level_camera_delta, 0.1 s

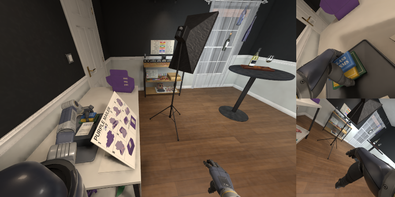R 306 602 220, 7 93 37, 17 -37 91, 96, tips 15 -12 123, 21 106 124, 4 106 126, -12 106 122, -28 104 102. L -474 567 607, 0 100 0, 11 0 -99, 87, tips 15 1 125, 21 -103 125, 4 -99 126, -13 -99 122, -28 -99 104. Base. Head 23 32. Camera 605, 0 53 85, 100 0 0

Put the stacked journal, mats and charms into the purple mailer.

R500500499500500500500t500501500m500500500r500500500l500500500 L501463497500500500485t499465499i500521504m500508500r500506501l500503502
